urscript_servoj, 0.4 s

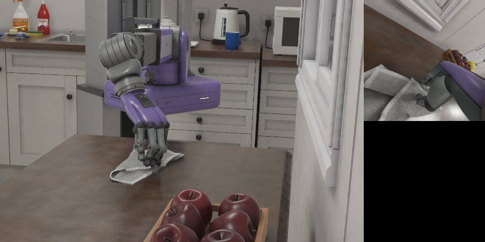R joints 43 94 198 25 -70 -56, 645 -446 934, -4 -8 -100, 99 14 -5, 30, tips 15 25 122, 21 69 123, 4 70 122, -12 71 120, -28 73 108. Torso joints 593. Camera 1642 -1133 1299, -77 60 -23, 61 79 3
servoj([0.7478, 1.6421, 0.198, 0.4339, -1.2270, -0.9702])
rq_move(174)
set_thumb([0.015, 0.025, 0.122])
set_index([0.021, 0.069, 0.123])
set_middle([0.004, 0.070, 0.122])
set_ring([-0.012, 0.071, 0.120])
set_little([-0.028, 0.073, 0.108])
set_torso([0.593])

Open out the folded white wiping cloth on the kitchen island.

servoj([0.7476, 1.6315, 0.197, 0.4353, -1.2181, -0.9744])
set_index([0.021, 0.070, 0.123])
